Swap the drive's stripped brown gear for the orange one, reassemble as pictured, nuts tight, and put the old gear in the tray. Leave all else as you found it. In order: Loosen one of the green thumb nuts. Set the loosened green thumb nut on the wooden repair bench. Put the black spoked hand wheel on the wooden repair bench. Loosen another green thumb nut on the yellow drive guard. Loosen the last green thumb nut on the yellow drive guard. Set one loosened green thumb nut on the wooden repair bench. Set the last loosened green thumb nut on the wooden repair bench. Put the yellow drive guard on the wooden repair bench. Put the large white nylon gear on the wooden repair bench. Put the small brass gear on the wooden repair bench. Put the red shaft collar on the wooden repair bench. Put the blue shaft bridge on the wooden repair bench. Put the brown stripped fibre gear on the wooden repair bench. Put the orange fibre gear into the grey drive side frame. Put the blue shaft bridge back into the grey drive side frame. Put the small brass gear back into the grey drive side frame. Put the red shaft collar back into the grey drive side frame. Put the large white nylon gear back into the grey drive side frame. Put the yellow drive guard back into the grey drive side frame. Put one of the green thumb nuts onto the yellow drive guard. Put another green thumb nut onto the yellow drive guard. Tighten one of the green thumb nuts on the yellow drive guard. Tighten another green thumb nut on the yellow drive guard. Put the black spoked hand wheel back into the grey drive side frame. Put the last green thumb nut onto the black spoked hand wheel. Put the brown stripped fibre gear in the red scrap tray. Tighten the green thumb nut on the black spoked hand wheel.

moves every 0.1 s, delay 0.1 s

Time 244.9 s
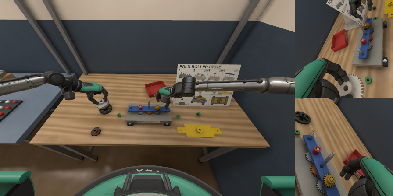C548 R527611342500600500445500583043t515518624i524576625m507576625r490540564l479539557e611533285 L436605341500600500424500435024t515473624i524434625m507433625r490457555l478458551e378533257 E500547

R552505478499491500500l500500502
R550510478499491500500
R547519479499491500500
R544527480499491500500
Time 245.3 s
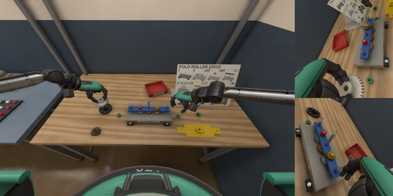C548 R547612333500600501435499576043t515518624i524576625m507576625r490540566l479539559e624533266 L436604342500600500424500435024t515473624i524434625m507433625r490457555l478458551e377533258 E500547

R543531481499491500500
R542530482500492500500e507510471
R539528483500492500500e505509477
R535525484500493499500 L500499500
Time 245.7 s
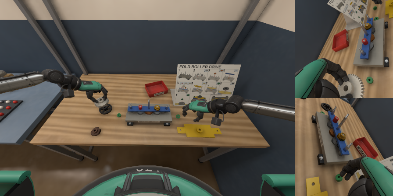C548 R565624325499600500426499567043t515518624i524576625m507576625r490540566l479539559e629537251 L436604341500600500424500435024t515473624i524434625m507433625r490457555l478458551e377533257 E500547

R530521487500494499500
R526519489500494500500
R521516491500495500500
R516513493500496500500
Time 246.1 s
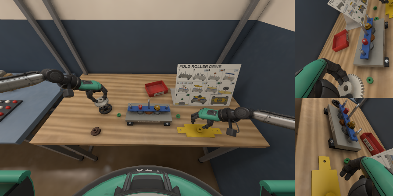C548 R579634320500600500420500560043t515518624i524576625m507576625r490540566l479539559e630538246 L436603341500600500424500435024t515473624i524434625m507433625r490457555l478458551e377533257 E500547

R509508496
Lt502484496
hold
R500499500
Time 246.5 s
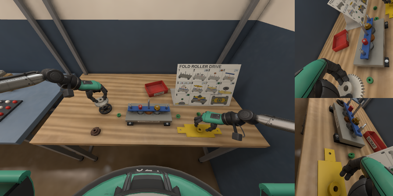C548 R583637318500600500418500558043t515518624i524576625m507576625r490540566l479539559e630539245 L436603341500600500424500435024t515473624i524434625m507434625r490457555l478458551e377533257 E500547

R500500500 L500498500
R500507500 L502492500
R500514501500501499500 L505487500
R500516501 L515487501
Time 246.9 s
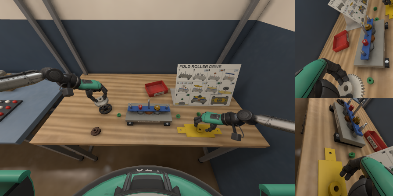C548 R583639318500600500418500558043t515518624i524576625m507576625r490540566l479539559e630539246 L437601341500600500424500435024t515473624i524434625m507434625r490457555l478458551e377532257 E500547

R501514500499501500500 L526490502
R501511500 L537494503
R500508500500501500500 L544498503e511491527
R500504500 L548500503
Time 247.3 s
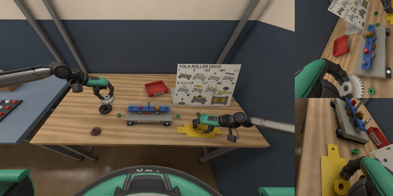C548 R583645318500600499419501559043t515518624i524576625m507576625r490540566l479539559e629540250 L448598342500600500424500435024t515473624i524434625m507434625r490457555l478458551e379531262 E500547

L550499503
R500500500 L552500502
L553499502e527492535
L551499503e529492534
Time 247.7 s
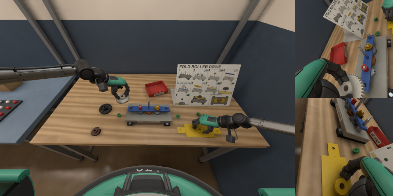C548 R583646318500600500419501559043t515518624i524576625m507576625r490540566l479539559e629541251 L470598344500600500424499435024t515473624i524434625m507434625r490457555l478458551e387528276 E500547

L548499504e530494531
L544499503501500500500
L540499502
L535499502
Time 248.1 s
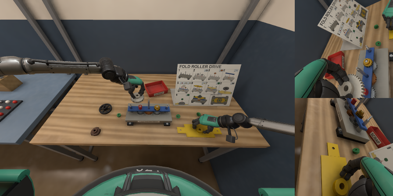C548 R583646318500600500419501559043t515518624i524576625m507576625r490540566l479539559e629541251 L489598345499600500424499436024t516473624i524434625m507434625r490457555l478458551e399525289 E500547

L530500501500500500500
L525499501
L520499501e516497509
L511500501
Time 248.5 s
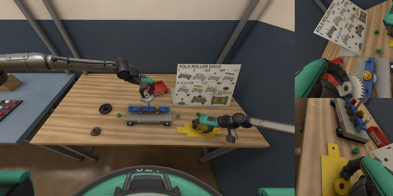C548 R583646318500600500419501559043t515518624i524576625m507576625r490540566l479539559e629541251 L501598346499600500424499436024t516473624i524434625m507434625r490457555l478458551e409526296 E500547

hold
hold
L499499499
Rt500503500i500498500m500498500
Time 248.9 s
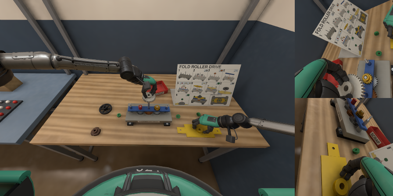C548 R583646318500600500419501559043t515518624i524576625m507576625r490540566l479539559e629541251 L503598346499600500424499436024t516473624i524434625m507434625r490457555l478458551e412525298 E500547

Rt500505500i500495500m500496500 L500502500501500500500
L500506500
Rt500504500i500496500m500496500 L500508499501500500500
Rt500504500i500496500m500496500 L500507499501500500500
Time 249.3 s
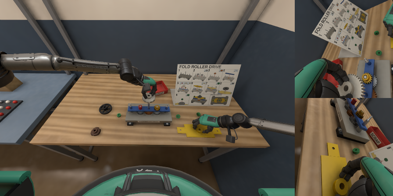C548 R583646318500600500419501559035t515522624i524572625m507572625r490540566l479539559e629541251 L503600346499600501424500436024t516473624i524434625m507434625r490457555l478458551e411526298 E500547

Rt500499500i500496500m500496500 L500508500
Ri500496500m500496500 L500509500
Ri500498500m500501500 L500510500
Rt500508499i499498500m499498500r500500499 L500509500
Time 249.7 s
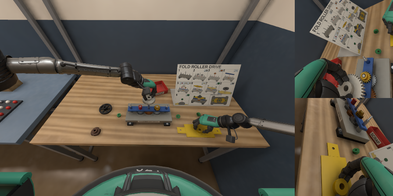C548 R583646318500600500419501559032t515521625i524568625m507568625r490540566l479539559e629541251 L503604346499600502423500436024t516473624i524434625m507434625r490457555l478458551e412528298 E500547

Rt501515497i499496499m499495498r500500497l500500498 L500507500501500500500
Rl501500497 L500505500
R500498500i499494498m500494498r500500497 L500505500
R500496500i499493498r500500497l501501497 L500505500
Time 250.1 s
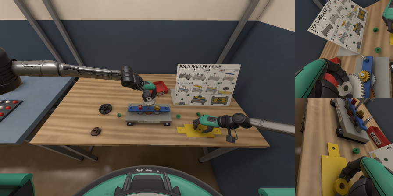C548 R583646318500600500419501559029t515524624i524568625m506568625r490540564l479539557e629541251 L503607346499600502423501436024t516473624i524434625m507434625r490457555l478458551e412529299 E500547

R499491501t501513497 L500504500
R499486500t501515497i499492498m500493498r500500497l500500498 L500503499
R500481500t501517496m500492497r500500497l500500498 L499502499
R500478500i499491498l500500498
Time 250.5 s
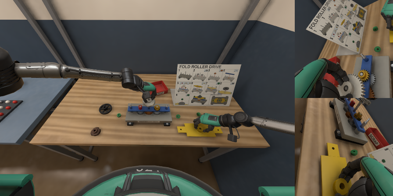C548 R583642318500600500419501559029t515524624i524568625m506568625r491540561l479540555e629540249 L503609346499600502424501436024t516473624i524434625m507434625r490457555l478458551e412531299 E500547

R500484500r500501497l500501498
Rl500501498 L500499500
hold
Rr499501499l500501499
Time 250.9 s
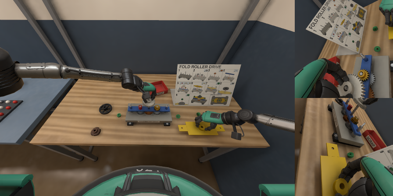C548 R583637318500600500419501559029t515524624i524568625m506568625r491541557l479541552e630539245 L503609346499600502424501436024t516473624i524434625m507434625r490457555l478458551e412531299 E500547

R500498501 L500501500
R501491504 L500509500t500484496
R502484509r500501499 L500518499
R503477515 L500522499e506509503
